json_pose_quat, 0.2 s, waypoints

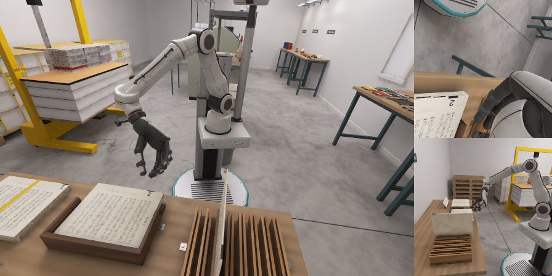R 547 -356 151, 85 -8 -52, -24 83 -51, 14, tips 21 49 176, 30 83 178, 6 84 178, -18 85 172, -40 87 155. Camera 1087 -243 616, -85 15 -51, 14 99 5
{"arm": {"position": [0.547, -0.356, 0.151], "rotation": [0.456, -0.236, 0.840, -0.176], "gripper": 0.014, "thumb": [0.021, 0.049, 0.176], "index": [0.030, 0.083, 0.178], "middle": [0.006, 0.084, 0.178], "ring": [-0.018, 0.085, 0.172], "little": [-0.040, 0.087, 0.155]}}

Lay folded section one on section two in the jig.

{"arm": {"position": [0.574, -0.322, 0.180], "rotation": [0.431, -0.180, 0.871, -0.151], "middle": [0.006, 0.085, 0.178]}}
